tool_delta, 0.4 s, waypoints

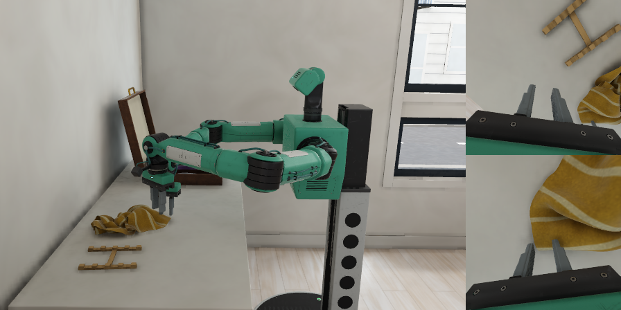R -256 646 1555, 0 100 -1, -98 0 19, 31. L -234 512 1273, -1 100 1, -72 -1 69, 28. Base. Camera 686, 0 25 97, 100 -2 0

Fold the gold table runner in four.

R502503522501500500500 L500500500 B500500500
